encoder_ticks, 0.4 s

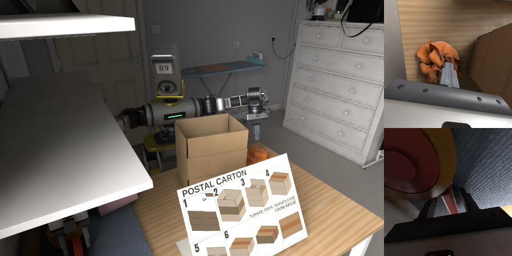R joints 87 48 -79 39 87 -77 161, 605 -490 794, 30 5 -95, -15 99 0, 56. L joints 112 79 -84 121 98 -100 39, 373 330 922, 26 -2 -97, -6 -100 0, 0. Torso joints 231. Base. Camera 1261 -309 1495, -85 30 -44, 34 94 -2
3034,2600,1154,2497,3041,1171,3885,56,3323,2950,1091,3426,3168,916,2494,0,231,0,0,2048

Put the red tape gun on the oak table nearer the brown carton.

3030,2599,1155,2497,3041,1175,3884,14,3323,2950,1091,3426,3168,916,2494,0,231,0,0,2048
